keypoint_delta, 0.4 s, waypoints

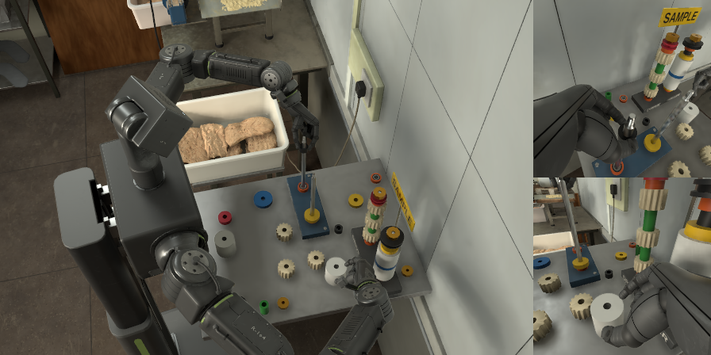R 138 1374 689, -54 77 34, 52 0 85, 27, tips 13 12 104, 13 66 105, 5 37 62, -8 34 55, -18 32 50. L 49 1254 1011, -15 73 -67, -98 -19 2, 9, tips 13 -25 104, 13 -55 105, 5 -38 53, -9 -36 47, -18 -35 43. Base. Camera 1476, -3 81 59, 100 4 0

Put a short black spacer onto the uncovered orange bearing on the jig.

R500500500498500496502500504t500499500i500500500m500500500r500500500l500500500 L499613500510503501492499501t501487496i502513496m500500500r500501500l501501501
